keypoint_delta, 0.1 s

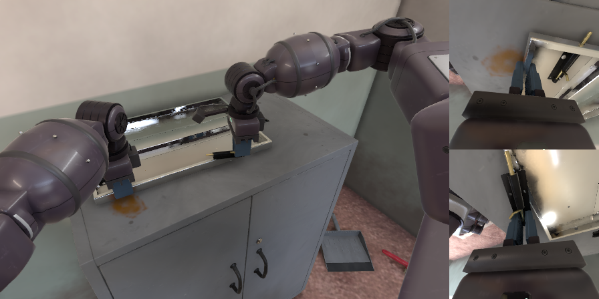R 44 412 550, 0 100 0, -19 0 98, 9. L -221 439 436, 0 100 0, -47 0 88, 8. Camera 460, 0 60 80, 100 -1 0

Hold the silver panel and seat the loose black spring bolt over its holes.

R502499505489500509509500491 L500502499504500494496500509
